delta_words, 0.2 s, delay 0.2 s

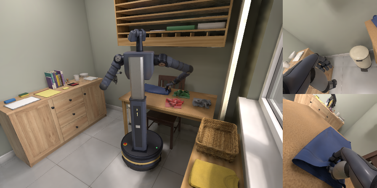R 336 725 1819, -15 99 7, -88 -17 43, 0, tips 15 47 121, 20 61 125, 4 60 124, -12 57 121, -28 59 109. L -368 605 1886, 0 100 8, 6 8 -99, 36, tips 15 -21 124, 21 -72 125, 4 -73 125, -12 -73 121, -28 -75 109. Base. Camera 788, -1 39 92, 100 3 0

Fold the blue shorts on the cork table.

R right 7 up 1 near 2 tipaway 0 open 29t500475503i501513501m500515501r500515501l499516501 L right 0 close 1t500500500i500499500m500500501l500500500 B500500500
